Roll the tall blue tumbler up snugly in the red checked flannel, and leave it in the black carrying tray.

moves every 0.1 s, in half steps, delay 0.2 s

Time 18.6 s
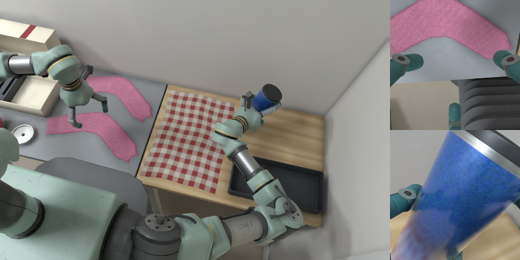C561 R567710395564541565564519425097t500450647i551531646m449532646e562688296 L422701379500600500596500528084t500556647i541476647m459476647e355659382

R432504484482526542500t500509499i498497501m501495500 L571530456500452500500t500490500i491506500m509506500e579518515
R433504486482526542500t500513499i498496501m501493500 L571530456502452500500t500488500i495503500m505503500e577518513
R433504486482524540500t500518498i497494501m502490500 L571530456500452500500t500488500i497502500m503502500e579518509
R433506486484524540500t500523497i497490502m503486501 L571530456500452500500t500498499i497501499m503501499e582520506
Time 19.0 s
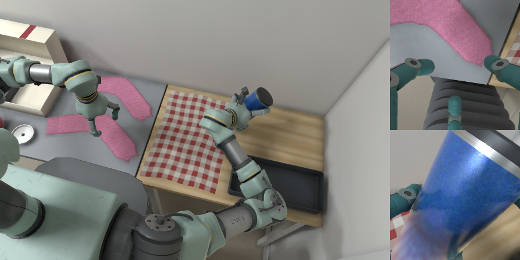C561 R557712393561560552547525416098t500450647i551532646m449533646e553695304 L433706372500600500585500552058t500544647i529483647m471483647e367662384

R434506484484524540500t500526495i497487501m504483500 L573530458500450498500t500493498i489506496m511506496e580518503
R434506484484526540500t500529494i497483501m506480501e435520555 L573530456500450498500t500496500i499500500m501500500e581518499
R433504486482526540500e456498552 L571530456500450498500t500494499i495503498m505503498e581516497
R435504489482524540500e489468549 L571530456500452500500t500488497i489506496m511506496e582518494
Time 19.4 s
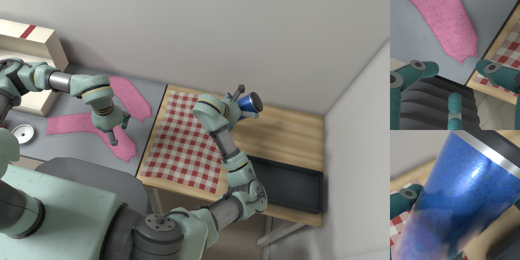C561 R547714391551577539530526408098t500451647i550533647m448532646e542701313 L444711366500600500569500572042t500535646i523487645m477487645e380664385

R435504489484524540500t500506499i499496499m502496499e518444543 L571532456500452500500t500499500i504498501m496498501e582514494
R436504485484526542500t500510498i499494499m502493499e535430535 L573530456500452500500e582508492
R436506483484526542500t500514497i499492498m502491498e538428530 L571530458502452500500t500505502e578510489
R436506481482526542500t500520495i498489498m503488498e529438526 L562524462502458498500e568506488
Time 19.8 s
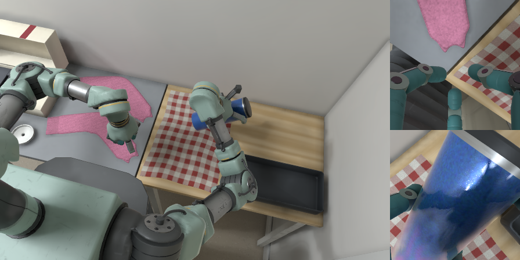C561 R536716390538589526513523403098t500449647i551532647m449533647e543694319 L456717359500600500548501588034t500528645i520488645m480488645e393667384

R436512483482526542500t500524495i498487499m503485499e519452521 L551520469500464498500e556504490
R436520483482526542500t500527494i498485500m504482500e510470516 L531514478500476498500
R436528485484526542500e501488510
R439542485484524540500e490512501
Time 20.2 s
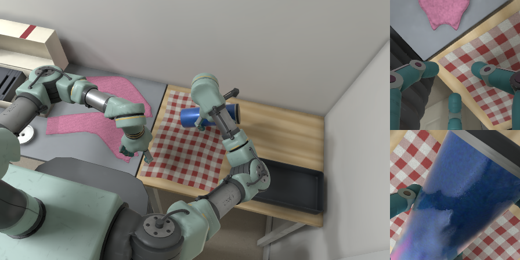C561 R526719387520597513495515401097t500450646i550531645m449532645e548685322 L466721353500600500528500596046t500531646i527485646m473485646e403667382

R445554488487522535500
R457566490490516529500
R469572492493512519500
R481570493496508512500
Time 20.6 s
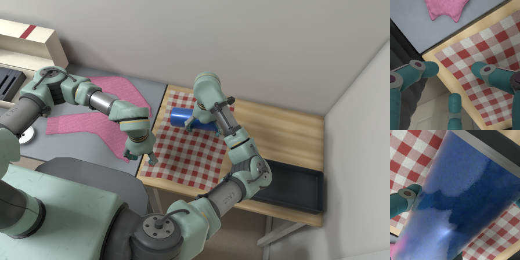C561 R517726385501600504480504402097t500450646i551530645m449532646e546688322 L467722353500600500524500597046t500531646i527484646m473485646e403667381

R488560496
R492538497
R496518497
hold
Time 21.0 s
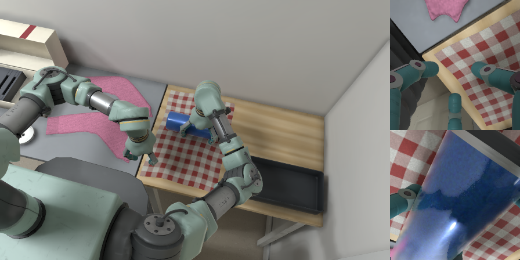C561 R514737384494600502475500403097t500450646i551530645m450532646e542696319 L467722352500600500524500597046t500531646i527484646m473485646e403667381

hold
hold
hold
hold
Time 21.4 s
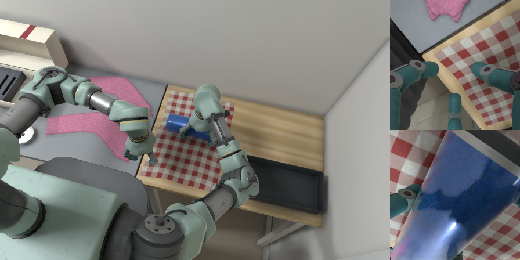C561 R514739384494600502475500403097t500450646i551530645m450532646e541696319 L467722352500600500524500597046t500531646i527484646m473485646e403667381

hold
R496494499 L496494497
hold
hold
L496496497
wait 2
R498496498
R498502498
R498506498
R496510497
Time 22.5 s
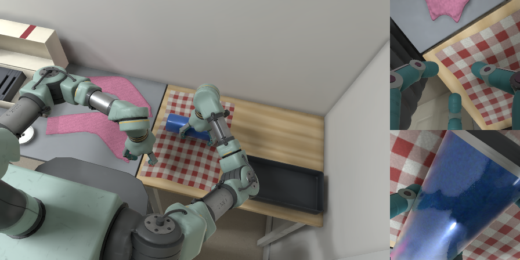C561 R514739384494600502475500403097t500450646i551530645m450532646e541697319 L467721352500600500524500597046t500531646i527484646m473485646e403667382

R496510497
R496510497
R498510498
R498512498
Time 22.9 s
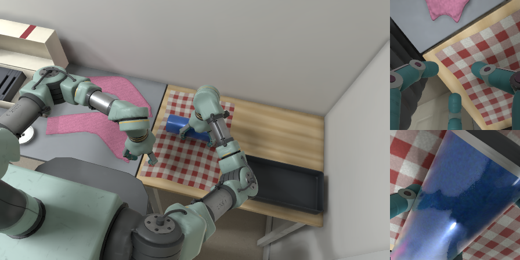C561 R513741384494600502475500403097t500450646i551530645m450532646e540698318 L467721352500600500524500597046t500531646i527484646m473485646e403667382

R498494498500500500500
hold
hold
Rt500506501i499498502m500496502
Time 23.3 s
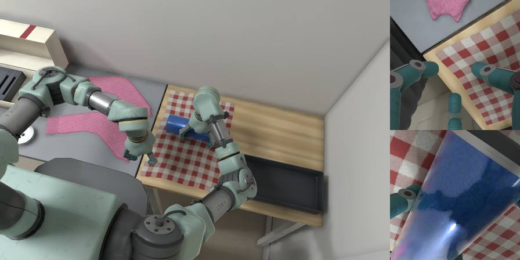C561 R513741384493600502475501403097t500450646i551530645m450532646e540698318 L467721352500600500524500597046t500531646i527484646m473485646e403667382

Rt500510501i498497503m501493502
Rt500515501i498495504m501490503
R499498496t500508500i499497501m501495501
R497498493t500500499i500499498m501500499
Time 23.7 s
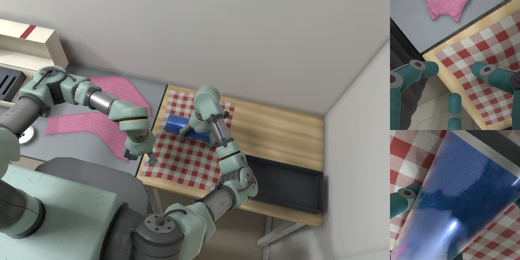C561 R513741385493600502475500403099t500449648i551532647m449532647e540698318 L467721352500600500524500597046t500531646i527484646m473485646e403667382

R495496491t500499498i501499497m499501498
R495490489t500498499i503500499m498501499
R495476489t500498499i504502499m496502499
R497456492t500489500i507503500m492503500
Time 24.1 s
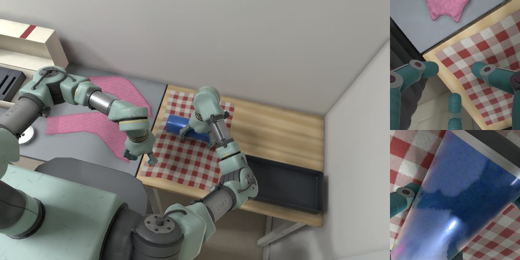C561 R513741384493600502476500403101t500447647i551532646m449533646e541698318 L467721352500600500524500597046t500531646i527484646m473485646e403667382

R497434493t500482499i511505500m486505499
R495414491i509504501m490503501
R496410487t500493500i503501501m497500501
R494418485i498498501m503497501
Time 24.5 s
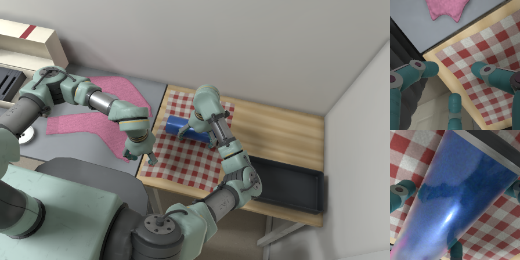C561 R513735383493600502475501403124t500433646i561536646m438537646e545692319 L467721352500600500524500597046t500531646i527484646m473485646e403667382

R496438485m504497500
R495462489t500501500
hold
hold
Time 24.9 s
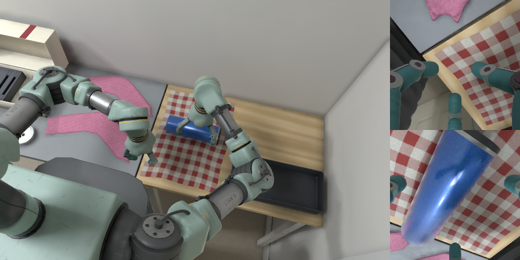C561 R513723381493600502475501403125t500429647i561535647m439535647e550684321 L467721352500600500524500597046t500531646i527484646m473485646e403667382

R498496498
hold
hold
hold
R500498486t500503500i497498500m504498500e499508496 L500500498
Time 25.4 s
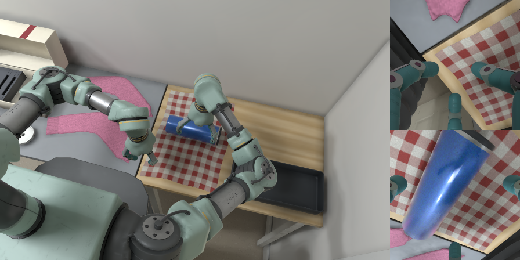C561 R513722381493600502475500403124t500430646i561535647m439535647e550683321 L467721352500600500524500597046t500531646i527484646m473485646e403667382

R502500474t500510500i490494500m511494500 L505506497
R505502452498500498500t500510500m511494500 L509512493
R510504433499500496500t500509500i490495500m510494500 L513518492
R511506411t500506500i490495500m510494500 L520524491
R515508395499500496500t500505500i490494500m511494500 L524530489e521512491
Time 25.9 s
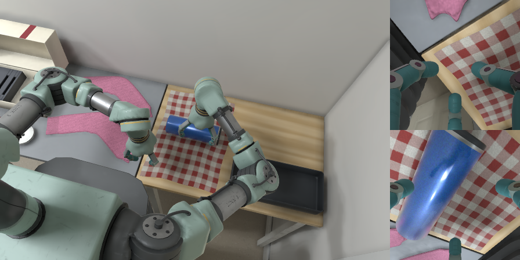C561 R513723375494600502476500403101t500440647i551529647m450529646e553684317 L468723352500600500524500597046t500531646i527484646m473485646e405668381

R516510387499500496500t500505500i490494500m510494500 L526536488e526508490
R517510383499500494500t500507500i490494500m510494500 L526540488e524512489
R514514385t500508500i490494500m510494500 L521540491
R514518389499498494500t500509500i489494500m510494500e534506416 L517540492
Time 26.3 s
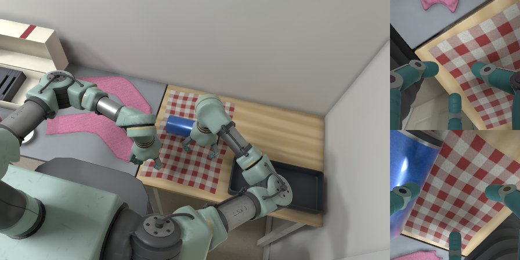C561 R516724359496600502475501403079t500447647i539523647m462522647e560683305 L472728350500600500524500597046t500531646i527484646m473485646e408670379

R514526403t500512500i491494500m504497500e521514422 L513536494
R511534421497500495500t500512500i495497500m504497500 L509534495
R508544443t500512500i497498500m503498500 L507534495
R504550460t500503499i494497498m506497498 L505534497e507512493
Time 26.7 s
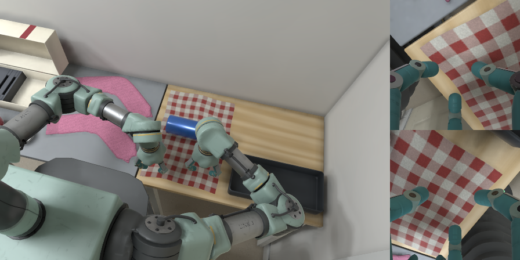C561 R518728343499600501476501403055t500461647i529516647m470517647e565685292 L475734349500600500524500597046t500531646i527484646m473485646e411673377

R502556474t500510497i484491494m517491494 L503532496e507506495
R500556484t500502499i497498499m502499499 L501530496e505504497
R499552492t500509498i492495497m507496498 L500524498e503506496
R499542496t500499502i508505503m492505503 L498518498
